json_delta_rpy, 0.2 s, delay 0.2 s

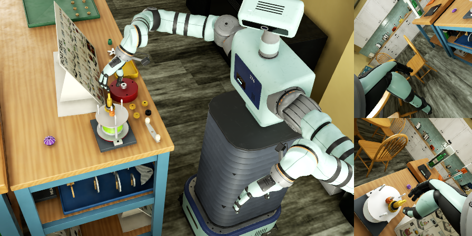R 570 -153 217, 0 0 -100, 99 13 0, 25, tips 12 20 104, 20 58 105, 5 58 105. L 356 450 248, 0 0 -100, -100 0 0, 81, tips 13 10 103, 18 -89 104, 3 -90 105. Base. Camera 841 877 1188, -32 -61 -73, -92 39 8

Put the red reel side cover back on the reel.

{"right": {"position": {"x": -25.4, "y": -46.0, "z": -8.8}, "rotation": {"roll": -0.1, "pitch": -0.1, "yaw": -0.4}, "grip": 0.42, "index": {"index_x": 0.0, "index_y": 1.0, "index_z": -0.3}}, "left": {"position": {"x": -0.1, "y": -0.4, "z": 0.2}}}
